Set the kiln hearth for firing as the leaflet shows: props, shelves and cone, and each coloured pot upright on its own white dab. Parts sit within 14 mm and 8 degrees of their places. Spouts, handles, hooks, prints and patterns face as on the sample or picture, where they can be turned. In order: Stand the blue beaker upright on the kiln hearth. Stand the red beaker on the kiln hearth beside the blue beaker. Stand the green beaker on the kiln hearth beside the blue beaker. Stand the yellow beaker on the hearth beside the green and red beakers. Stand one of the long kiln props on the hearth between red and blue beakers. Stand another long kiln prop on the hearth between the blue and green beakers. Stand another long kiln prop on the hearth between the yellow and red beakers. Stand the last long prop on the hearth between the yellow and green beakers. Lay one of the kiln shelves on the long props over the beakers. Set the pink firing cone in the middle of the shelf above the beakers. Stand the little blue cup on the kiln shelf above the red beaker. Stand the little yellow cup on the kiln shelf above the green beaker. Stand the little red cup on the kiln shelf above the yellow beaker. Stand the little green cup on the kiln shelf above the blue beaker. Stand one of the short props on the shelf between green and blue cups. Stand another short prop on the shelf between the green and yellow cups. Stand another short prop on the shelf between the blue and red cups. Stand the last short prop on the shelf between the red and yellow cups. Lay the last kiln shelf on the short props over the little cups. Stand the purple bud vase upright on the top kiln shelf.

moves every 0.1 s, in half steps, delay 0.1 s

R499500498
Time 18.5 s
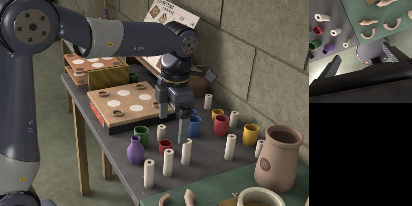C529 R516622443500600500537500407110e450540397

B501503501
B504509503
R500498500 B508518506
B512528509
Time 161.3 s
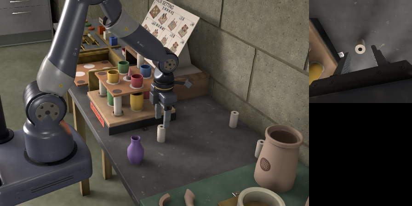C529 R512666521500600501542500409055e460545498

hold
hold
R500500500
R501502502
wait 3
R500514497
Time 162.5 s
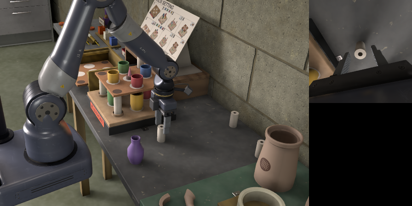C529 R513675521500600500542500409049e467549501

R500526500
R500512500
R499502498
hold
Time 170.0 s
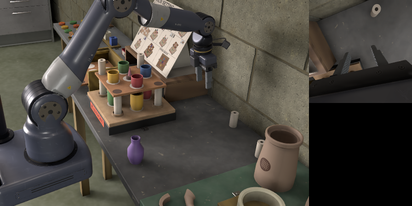C529 R553646557513599507542501409055e475558513

R593536475
R592542476502500496500
R586546479503500495500
R569550483
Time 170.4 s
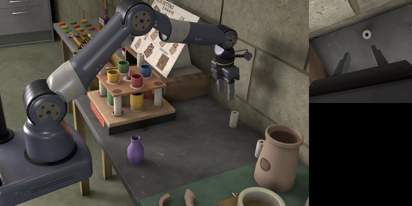C529 R574655552516598508542500409055e489571513

R548550486
R525542493
R507528496
R500512500
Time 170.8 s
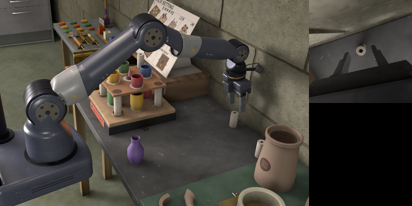C529 R583666549517598509542501409055e498583513

hold
R497498500
hold
R497500500
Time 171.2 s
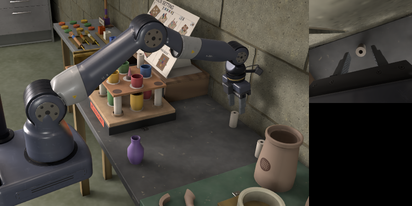C529 R583666549518598509542501409055e498583513

R497514500
R496530501
R496544501
R497550500500500500469
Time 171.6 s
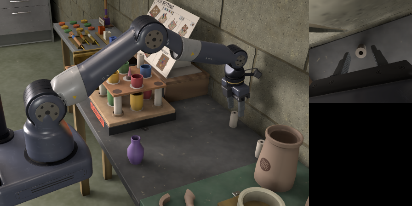C529 R583671550518598509542501409055e499584514

R499540498
R499524498
R499510498
R499502498
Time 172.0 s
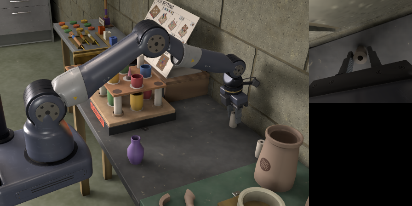C529 R582679550517598509542501409032e501588514

hold
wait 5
R497496500
hold
hold
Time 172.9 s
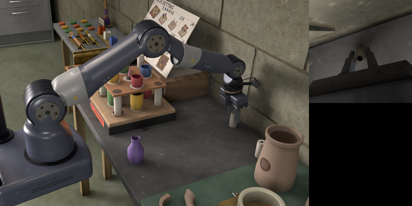C529 R582679550517598509542501409028e501588514

hold
R497480500
R493460501
R470442504
R447432508
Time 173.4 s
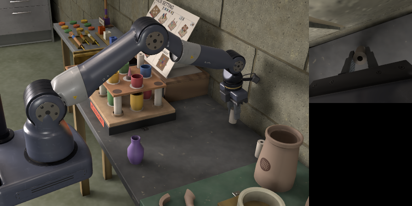C529 R580672550518598509542501409028e497582514

R431428510
R422436512
R416442514
R413444514
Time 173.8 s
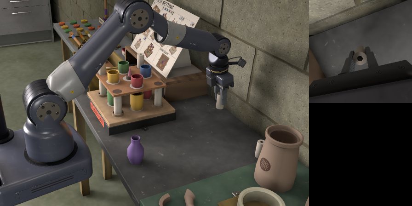C529 R563658553518598509542500409028e484566513

R412446515
R413450514
R412452513
R409452512
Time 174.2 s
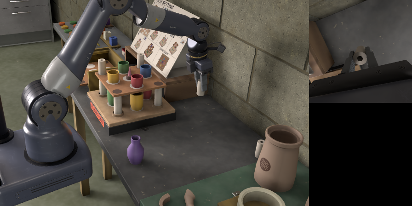C529 R547648556518598509542500409028e473556512

R409454515500500500500
R409458515
R406460515
R408466514
